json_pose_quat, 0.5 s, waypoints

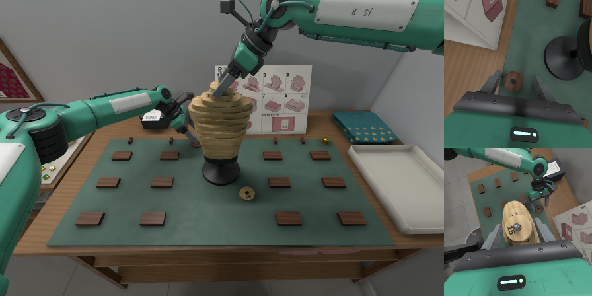R 621 5 1158, 11 58 -81, 99 -17 1, 72. L 766 108 868, -1 -57 -82, -100 -4 4, 74. Base. Head 0 44. Camera 139 0 1397, 72 0 -70, 0 -100 0
{"right": {"position": [0.621, 0.005, 1.158], "rotation": [0.195, -0.726, -0.615, -0.238], "gripper": 0.072}, "left": {"position": [0.766, 0.108, 0.868], "rotation": [0.221, 0.693, -0.656, 0.204], "gripper": 0.074}, "base": [0.000, 0.000, 0.000], "head": [0.003, 0.766]}

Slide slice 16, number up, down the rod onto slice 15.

{"right": {"position": [0.612, -0.024, 1.182], "rotation": [0.193, -0.727, -0.616, -0.235]}, "left": {"position": [0.765, 0.108, 0.868]}, "head": [0.006, 0.767]}
